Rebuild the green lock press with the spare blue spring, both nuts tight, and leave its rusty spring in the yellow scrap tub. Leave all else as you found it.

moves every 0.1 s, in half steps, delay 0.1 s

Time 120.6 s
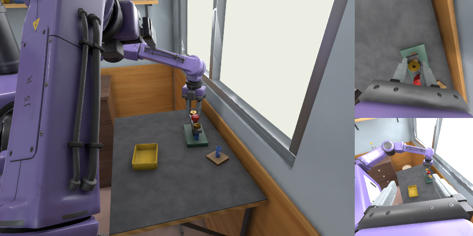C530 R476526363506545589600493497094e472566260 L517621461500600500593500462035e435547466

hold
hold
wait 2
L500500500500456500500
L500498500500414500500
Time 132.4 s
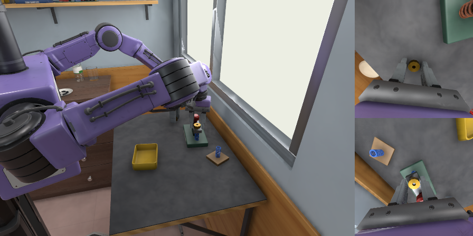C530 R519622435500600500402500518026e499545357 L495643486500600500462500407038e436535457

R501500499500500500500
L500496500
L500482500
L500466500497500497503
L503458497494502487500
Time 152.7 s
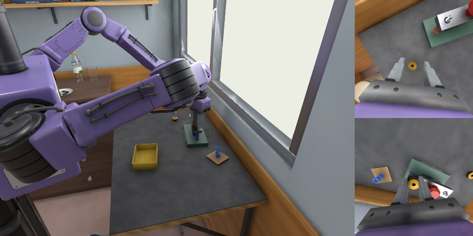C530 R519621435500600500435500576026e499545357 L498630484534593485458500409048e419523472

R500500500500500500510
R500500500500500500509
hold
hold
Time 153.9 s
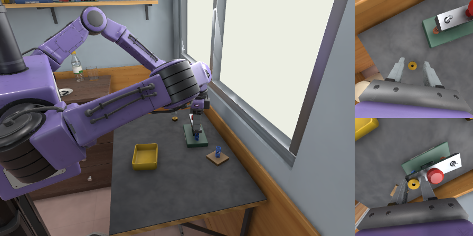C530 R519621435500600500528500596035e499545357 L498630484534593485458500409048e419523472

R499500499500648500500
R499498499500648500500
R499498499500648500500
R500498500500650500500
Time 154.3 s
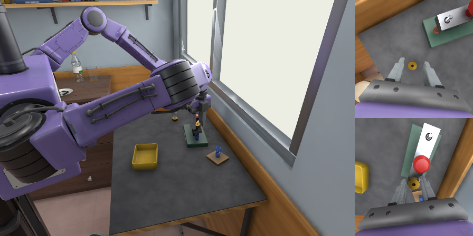C530 R519621435500600500593500536035e499545357 L498630484534593485458500409048e419523472

R500500500500650500500
R500500500500650500500e499496501
R500500500500648500500
R500500500500648500500
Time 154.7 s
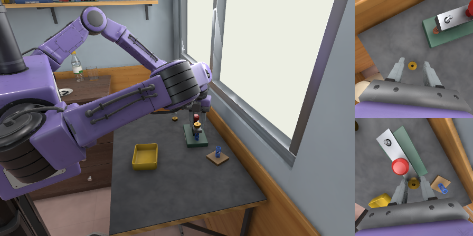C530 R519621435499600500589501455035e499545357 L498630484534593485458500409048e419523472

R500500500499648499500
R500500500499648499500
R500500500500648500500
R500500500500648500500
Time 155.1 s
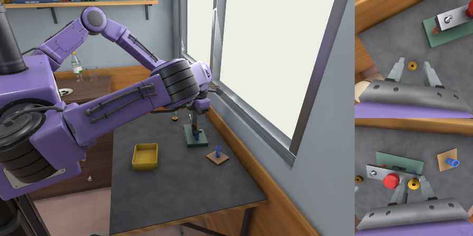C530 R519621435500600500529500404035e499545357 L498630484534593485458500409048e419523472

R500500500500648500500
R500500500500650500500
R500500500500650500500e497492503
R499500499500650500500
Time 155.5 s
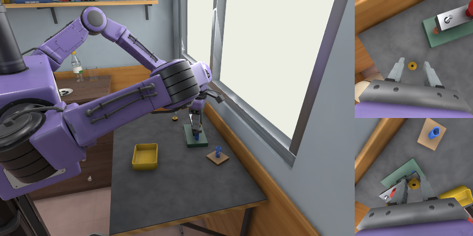C530 R519621435500600500449500414035e499545357 L498630484534593485458500409048e419523472

R499498499500648500500
R499498499500648500500
R500500500500648500500
R501500499500648500500
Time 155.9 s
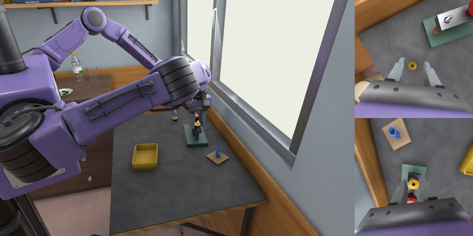C530 R519621435500600500405500469035e499544357 L498630484534593485458500409048e419523472

R500500500500624500500
R500500500500580500500
hold
hold
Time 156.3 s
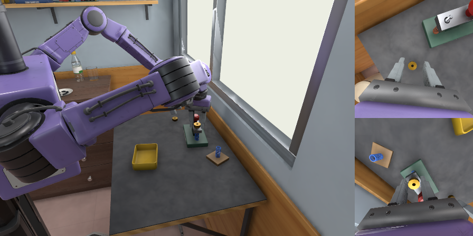C530 R519621435500600500405500531035e499544357 L498630484534593485458500409048e419523472

R500500500500504500480
hold
hold
hold
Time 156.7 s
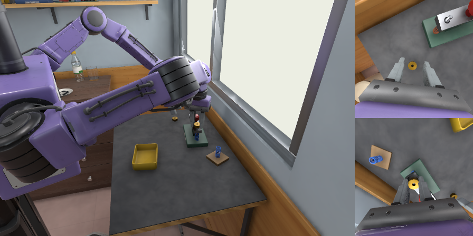C530 R519621435500600500406500534026e499544357 L498630484534593485458500409048e419523472

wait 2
R500500500500454500500
R500500500500408500500
R500500500500370500500
R500500500500356500500
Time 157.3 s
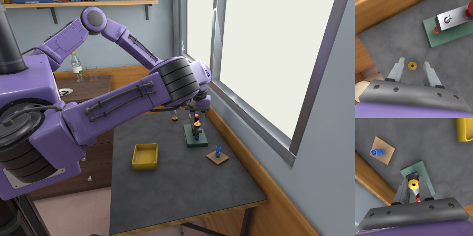C530 R519621435500600500400500507026e499544357 L498630484534593485458500409048e419523472

R500500500500352500500
R500500500500352500500
R500500500500352500500
R500500500500352500500
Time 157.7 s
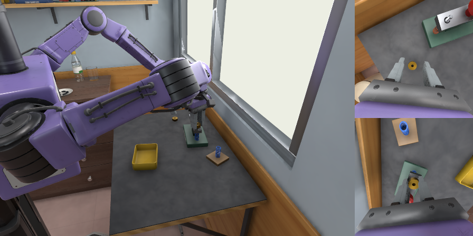C530 R519621435500600500426500433026e499545357 L498630484534593485458500409048e419523472

R500500500500352500500
R500500500500352500500
R500500500500350500500
R500500500500350500500
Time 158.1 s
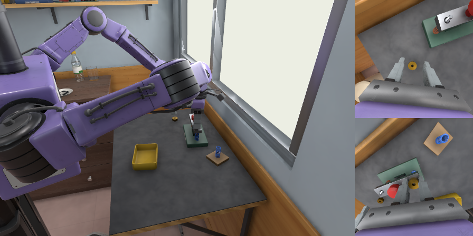C530 R519621435500600500499500400026e499545357 L498630484534593485458500409048e419523472

R500500500500350500500
R500500500500352500500
R500500500500352500500
R500500500500352500500
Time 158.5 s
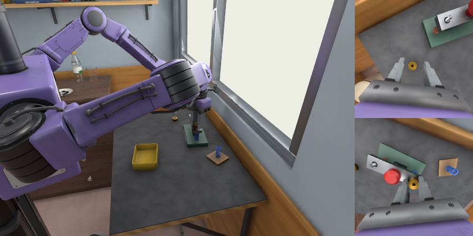C530 R519621435500600500573500431026e499545357 L498630484534593485458500409048e419523472

R500500500500350500500
R500500500500350500500
R500500500500350500500
R500500500500352500500
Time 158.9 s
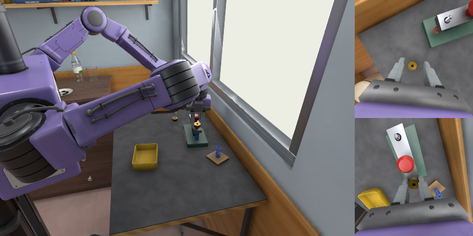C530 R519621435500600500599500517026e499545357 L498630484534593485458500409048e419523472

R500500500500352500500
R500500500500352500500
R500500500500352500500
R500500500500350500500
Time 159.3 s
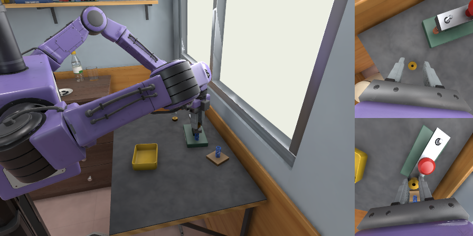C530 R519621435500600499563500578026e499545357 L498630484534593485458500409048e419523472

R500500500501350501500
R500500500501350501500
R500500500500352500500
R500500500500360500500
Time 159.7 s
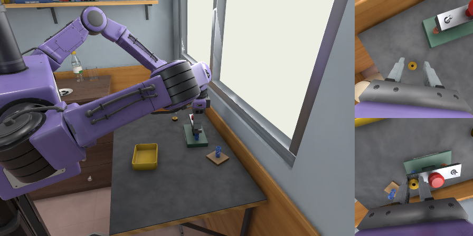C530 R519621435500600500486500599026e499546356 L498630484534593485458500409048e419523472

R500500500500398500500
R500500500500442500500
R500500500500476500500
hold
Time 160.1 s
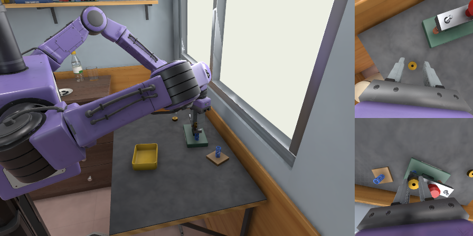C530 R519621435500600500437500578026e499546356 L498630484534593485458500409048e419523472

hold
hold
hold
R500500500500500500510
R500500500500500500509
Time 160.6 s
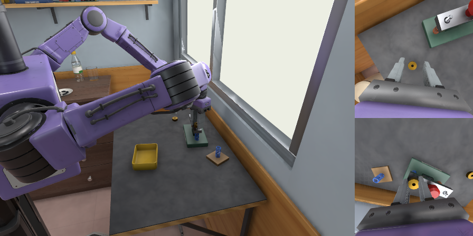C530 R519621435500600500435500576037e499546356 L498630484534593485458500409048e419523472

hold
hold
R500500500500522500500
R500500500500562500500e497496503
R500500500500600500500
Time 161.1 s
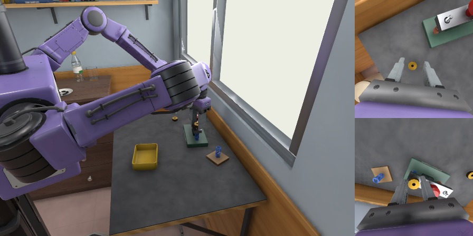C530 R519621435500600500439500579035e499546356 L498630484534593485458500409048e419523472

R500498500500624500500
R499498499500632500500
R499498499500634500500
R499500499500634500500
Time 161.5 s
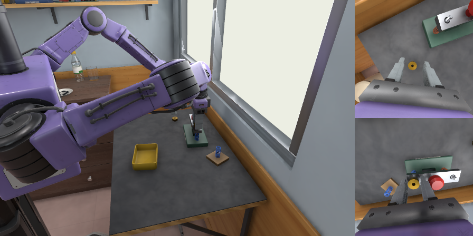C530 R519621435500600500491500600035e499545357 L498630484534593485458500409048e419523472

R500500500500636500500
R500500500500636500500
R500500500501636499500
R500500500501634499500
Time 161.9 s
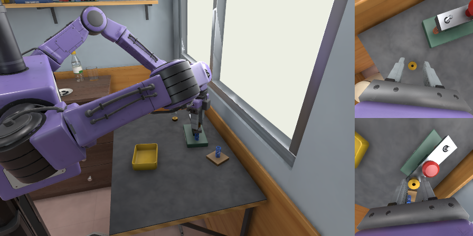C530 R519621435500600499561501579035e499545357 L498630484534593485458500409048e419523472

R500500500500634500500e497494503
R500500500500634500500
R500500500500636500500
R500500500500614500500
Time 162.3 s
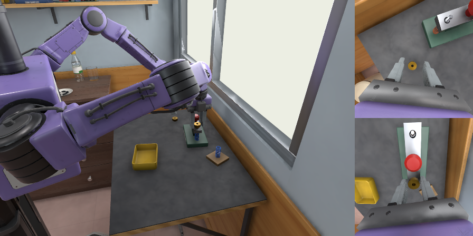C530 R519621435500600500599500516035e499545357 L498630484534593485458500409048e419523472

R500498500500574500500
hold
hold
R500500500500502500480
